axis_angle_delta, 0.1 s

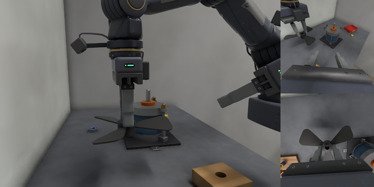R 645 -114 123, 0 0 -100, -24 -97 0, 35. L 443 -35 157, 35 -77 -53, -91 -41 0, 56. Base. Camera 790 268 235, -41 -90 -15, -91 42 -1

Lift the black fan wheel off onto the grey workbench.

right position: 0.0 -0.1 -4.9; rotation: 0.10 -0.98 -0.18 0.2; gripper: 0.0
left position: 0.0 0.0 0.0
base: 0.0 0.0 0.0
